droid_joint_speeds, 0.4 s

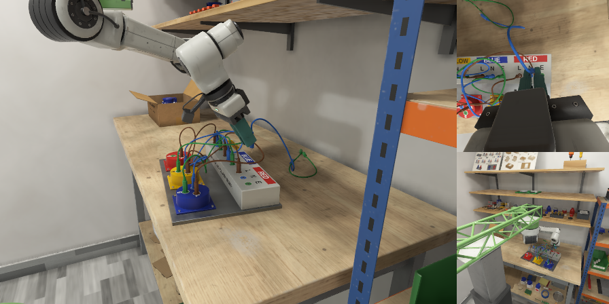R joints -40 75 93 135 -45 -104 -96, 698 -110 171, 52 7 -85, 14 -99 1, 9. Torso joints 552. Base. Camera 460 -775 387, 26 91 -33, 96 -28 -1

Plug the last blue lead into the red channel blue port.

[-0.03, -0.04, 0.46, -0.01, 0.32, 0.15, -0.29, 1.00, 0.005, 0.000, 0.000, 0.000]
